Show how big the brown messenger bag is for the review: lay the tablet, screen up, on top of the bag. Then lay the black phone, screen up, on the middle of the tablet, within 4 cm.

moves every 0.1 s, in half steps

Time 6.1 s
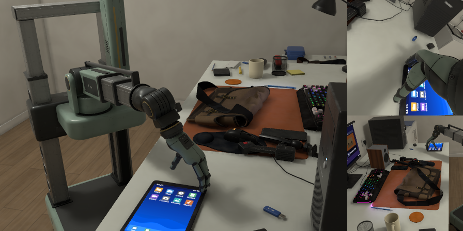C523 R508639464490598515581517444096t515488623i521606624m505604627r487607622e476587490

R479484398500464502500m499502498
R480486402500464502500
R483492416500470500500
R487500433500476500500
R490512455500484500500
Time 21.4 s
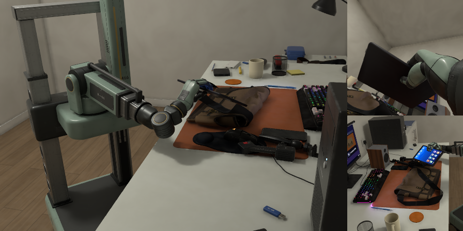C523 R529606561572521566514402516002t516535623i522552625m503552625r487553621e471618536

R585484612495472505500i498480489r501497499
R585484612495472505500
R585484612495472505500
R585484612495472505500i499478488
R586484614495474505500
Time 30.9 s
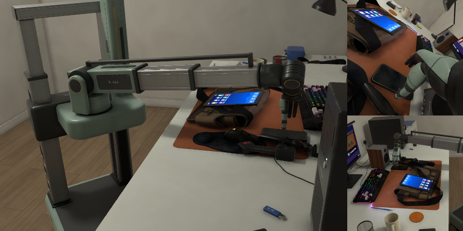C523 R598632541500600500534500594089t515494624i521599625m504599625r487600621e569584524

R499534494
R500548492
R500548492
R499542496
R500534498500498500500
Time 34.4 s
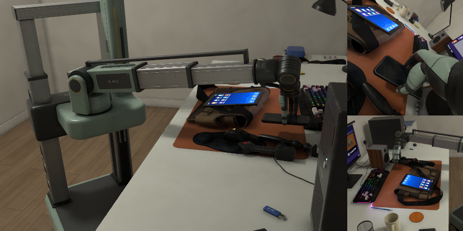C523 R598628540505600498538500593066t516507625i521588625m504588625r488587621e566581524

R481472541498504492500
R467462571498504492500
R458460594499504494500
R449468610501502494500
R444478624t500538492m501488498
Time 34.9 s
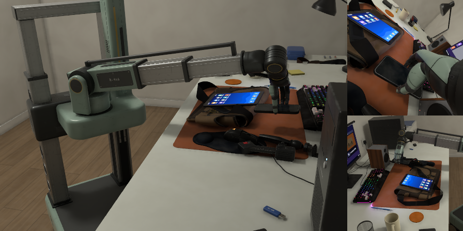C523 R593623552509600496540500592066t516507625i521588625m504588625r488586621e557576539

R441488628501498496500
R442496630501498496500
R442500630501498496500
R442502630501500496500t500536493i499479498
R442500630501500496500t500535494i499480499m501489499r500495500
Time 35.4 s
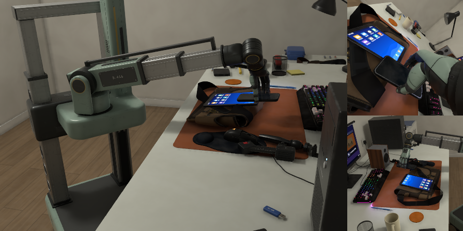C523 R582622580513599496539498592066t515507624i521588625m504588625r488587621e543576563

R442500630501500494500t500533495i500481499
R441500628501498494500t500532495i500482499m500490499
R443504626501498494500
R450514612
R458528594501500496500
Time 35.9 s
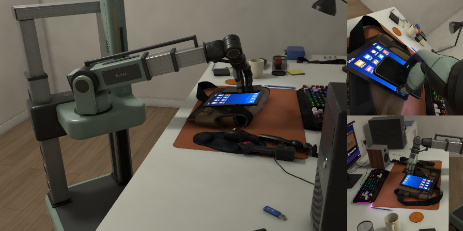C523 R569623610517599496538497592066t515507624i521588626m504588625r488587621e529578587

R467542571
R475552551
R484548530500500500500
R491540516
R495526505
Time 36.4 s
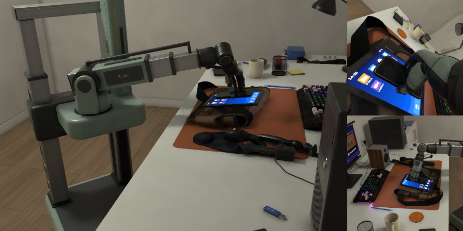C523 R565633621518598496539497592066t515507624i521588626m504588625r487587621e523587596

R496516501
R498508498
hold
R500498498
hold
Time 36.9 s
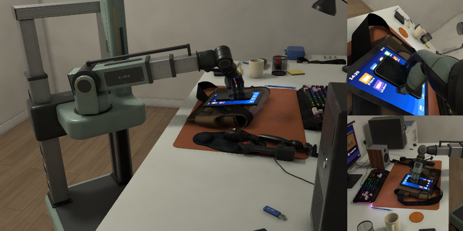C523 R564636621518598496539497592066t515507624i521588626m504588625r488587621e523589596

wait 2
R500498498t500525497i499486499m500492499r500496500
Rt500508500i500495500m500497500r500499500
Rt500499500i500501500m500501500r500501500
hold
Ri500501500m500501500r500501500
Rt500499500i500501500m500501500r500502500
Rt500497500i500503500m500503500r500504500
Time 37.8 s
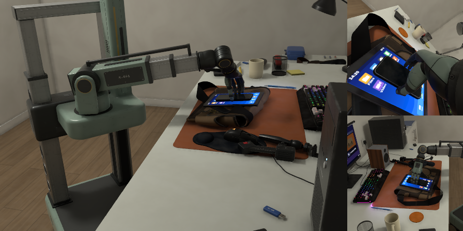C523 R564636621518598496539497592070t515504624i521589625m504590625r487588621e523589596

Rt500493500i500507500m500507500r500507500
Rt500492500i500509500m500509500r500509500
Rt500491500i500510500m500510500r500509500
Rt500492499m500510499r500508500
Rt500493499i500505499m500507500r500507500
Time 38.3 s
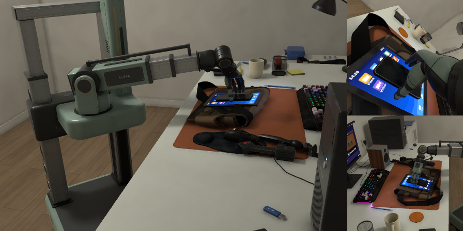C523 R564636621518598496539497592095t515492624i521603625m504603625r487601622e523589596

Rt500495499i500503499r500506500
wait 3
R500496498
hold
hold
R498496498
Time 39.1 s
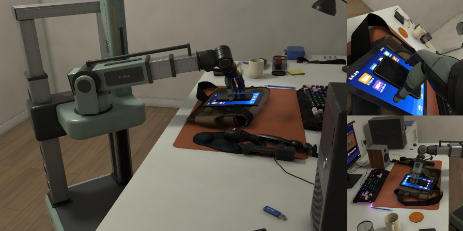C523 R565636621518598496539497592096t515488623i521604625m504606625r487607622e523589596

R498494498
R494476499
R491456498
R487432497
R485418495
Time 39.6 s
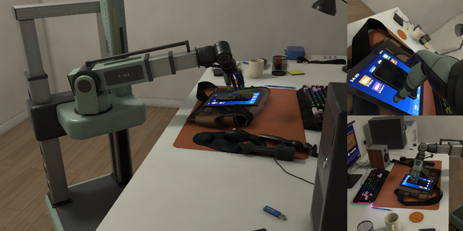C523 R563630621518598496539497592096t515488623i521604625m504606625r487607622e522584596

R483402496
R480396494
R482408494
R486428493
R492458494
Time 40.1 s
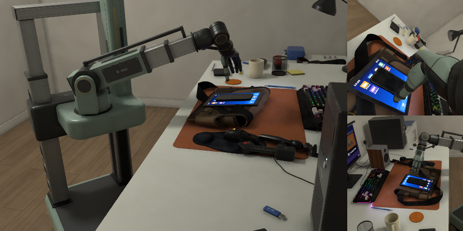C523 R560612621518598496539497592096t515488623i521604625m504606625r487607622e520568596

hold
R497492497
R498496498
hold
hold
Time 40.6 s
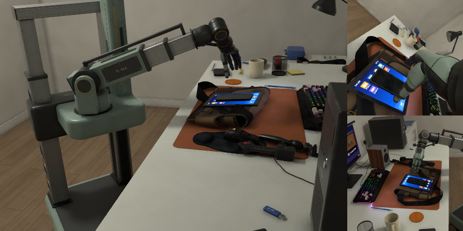C523 R559608621518598496539497592096t515488623i521604625m504606625r487607622e519566596

hold
hold
hold
hold
hold
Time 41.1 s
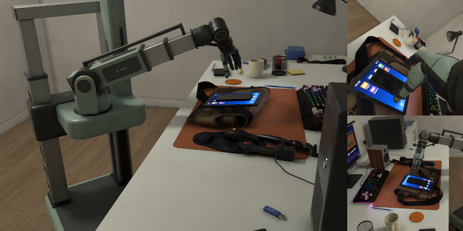C523 R559608621518598496539497592096t515488623i521604625m504606625r487607622e519566596

hold
hold
hold
hold
hold
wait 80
done
